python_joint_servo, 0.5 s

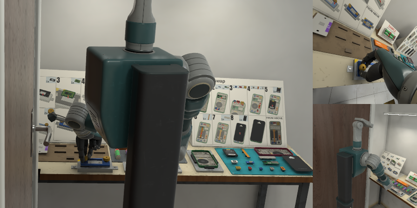R joints 34 12 -60 97 -5 -106 90, 508 -4 41, 2 -3 -100, 79 -61 3, 16, tips 17 30 124, 24 64 126, 6 59 125, -10 43 56, -22 42 51. Torso joints 777. Base. Camera -1098 444 768, 88 -39 -29, -38 -92 9
arm.servo_j([0.585, 0.216, -1.051, 1.691, -0.079, -1.857, 1.562])
arm.gripper.move(0.016)
arm.move_thumb(0.017, 0.030, 0.124)
arm.move_index(0.024, 0.064, 0.126)
arm.move_middle(0.006, 0.059, 0.125)
arm.move_ring(-0.010, 0.043, 0.056)
arm.move_little(-0.022, 0.042, 0.051)
torso.move(0.777)
base.move(0.000, 0.000, 0.000)

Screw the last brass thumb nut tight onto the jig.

arm.servo_j([0.625, 0.444, -1.132, 1.849, 0.122, -1.457, 1.181])
arm.gripper.move(0.029)
arm.move_thumb(0.016, 0.023, 0.124)
arm.move_index(0.025, 0.072, 0.125)
arm.move_middle(0.006, 0.069, 0.124)
arm.move_ring(-0.010, 0.042, 0.058)
arm.move_little(-0.021, 0.041, 0.051)
torso.move(0.776)
